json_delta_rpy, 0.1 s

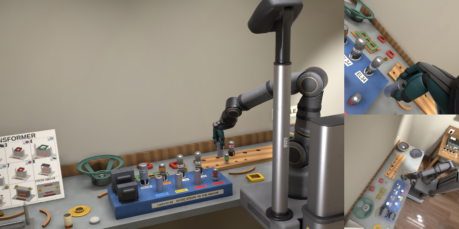R 353 186 185, 0 0 -100, 100 4 0, 23, tips 13 20 105, 18 54 106, 3 56 105. Base. Camera -1118 843 793, 92 -29 -28, -31 -95 -5

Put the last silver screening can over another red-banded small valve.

{"arm": {"position": {"x": -10.5, "y": 9.7, "z": -2.3}, "rotation": {"roll": 0.2, "pitch": -0.1, "yaw": -0.4}, "grip": 0.10}}
